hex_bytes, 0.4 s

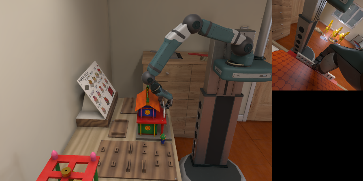R 168 596 1061, -4 98 19, 100 6 -6, 0, tips 15 38 123, 19 52 125, 4 52 125. Base. Camera 745, 0 42 91, 100 1 0

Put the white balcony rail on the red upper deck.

7F58038367E48077FCFFF800800800800800800800800800800800800
